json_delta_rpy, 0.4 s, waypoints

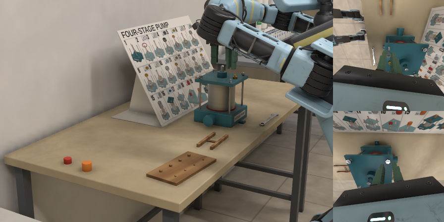R 574 -156 220, -1 0 -100, 23 -97 0, 21. L 447 -28 236, 0 0 -100, 98 -21 0, 12. Base. Camera -266 1669 638, 48 -82 -30, -86 -50 0

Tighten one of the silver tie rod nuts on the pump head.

{"right": {"position": {"x": -0.1, "y": 0.1, "z": 0.2}}, "left": {"position": {"x": 0.7, "y": -2.0, "z": -5.4}, "grip": 0.00}, "base": {"forward": 0.1, "left": 0.0, "turn_left": 0.0}}
